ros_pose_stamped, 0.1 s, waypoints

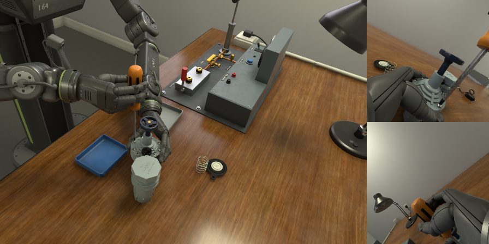R 568 -205 246, 41 91 -10, 91 -40 4, 22, tips 13 22 105, 20 57 105, 5 57 105, -8 34 55, -18 33 50. L 601 -223 70, 8 -95 -31, -100 -8 0, 72, tips 12 2 104, 17 -87 105, 3 -78 106, -11 -77 103, -23 -77 90. Camera 840 -581 566, -29 69 -67, 87 49 12
right_pose: {position: {x: 0.5684, y: -0.2051, z: 0.2459}, orientation: {x: -0.614, y: -0.417, z: -0.570, w: 0.352}}
right_gripper: {position: 0.0224}
right_thumb: {thumb_x: 0.0128, thumb_y: 0.0219, thumb_z: 0.1047}
right_index: {index_x: 0.0202, index_y: 0.0569, index_z: 0.1050}
right_middle: {middle_x: 0.0052, middle_y: 0.0570, middle_z: 0.1051}
right_ring: {ring_x: -0.0080, ring_y: 0.0336, ring_z: 0.0553}
right_little: {little_x: -0.0177, little_y: 0.0328, little_z: 0.0496}
left_pose: {position: {x: 0.6011, y: -0.2231, z: 0.0703}, orientation: {x: 0.594, y: -0.549, z: 0.433, w: 0.397}}
left_gripper: {position: 0.0715}
left_thumb: {thumb_x: 0.0121, thumb_y: 0.0016, thumb_z: 0.1044}
left_index: {index_x: 0.0173, index_y: -0.0868, index_z: 0.1049}
left_middle: {middle_x: 0.0026, middle_y: -0.0783, middle_z: 0.1063}
left_ring: {ring_x: -0.0108, ring_y: -0.0770, ring_z: 0.1027}
left_little: {little_x: -0.0230, little_y: -0.0774, little_z: 0.0903}

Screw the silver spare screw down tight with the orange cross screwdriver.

right_pose: {position: {x: 0.5667, y: -0.2057, z: 0.2462}, orientation: {x: -0.582, y: -0.464, z: -0.541, w: 0.392}}
right_gripper: {position: 0.0220}
right_thumb: {thumb_x: 0.0132, thumb_y: 0.0228, thumb_z: 0.1037}
right_index: {index_x: 0.0202, index_y: 0.0571, index_z: 0.1058}
right_middle: {middle_x: 0.0052, middle_y: 0.0556, middle_z: 0.1051}
right_ring: {ring_x: -0.0080, ring_y: 0.0336, ring_z: 0.0554}
right_little: {little_x: -0.0174, little_y: 0.0333, little_z: 0.0485}
left_pose: {position: {x: 0.6009, y: -0.2221, z: 0.0693}, orientation: {x: 0.598, y: -0.548, z: 0.431, w: 0.396}}
left_gripper: {position: 0.0555}
left_thumb: {thumb_x: 0.0117, thumb_y: -0.0187, thumb_z: 0.1055}
left_index: {index_x: 0.0164, index_y: -0.0783, index_z: 0.1070}
left_middle: {middle_x: 0.0026, middle_y: -0.0645, middle_z: 0.1053}
left_ring: {ring_x: -0.0097, ring_y: -0.0760, ring_z: 0.1029}
